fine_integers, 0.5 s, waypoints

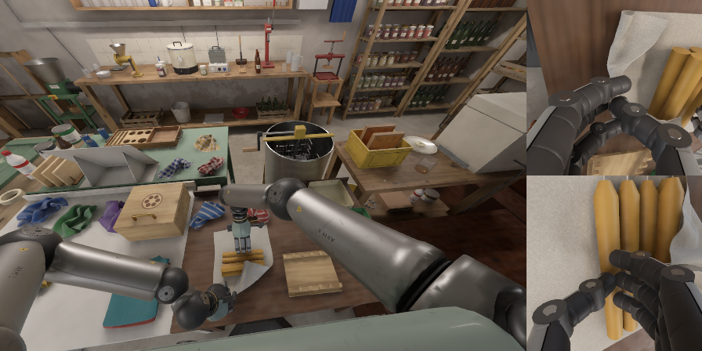R 438 43 38, -47 -2 -88, -88 -1 47, 0, tips 0 -7 144, 23 5 146, 0 7 147, -23 5 146. L 263 104 69, 23 -21 -95, 97 5 22, 0, tips 0 5 145, 23 5 144, 0 -10 150, -23 5 144. Base. Camera 135 -7 817, 68 -8 -73, -11 -99 0
43772,4335,3831,19562,-19248,-4765,0,0,-700,14416,2303,495,14573,0,747,14707,-2303,453,14577,26313,10440,6855,19661,20266,130,0,0,530,14506,2303,533,14431,0,-1029,15012,-2303,502,14402,0,0,0

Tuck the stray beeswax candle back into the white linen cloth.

43400,4472,4894,19559,-19249,-4761,2361,0,-2072,14516,2303,1935,14678,0,2022,14659,-2303,2044,14672,26295,10451,6835,19660,20264,130,0,0,-655,13911,2303,566,14412,0,537,14335,-2303,535,14384,11,-1,-1
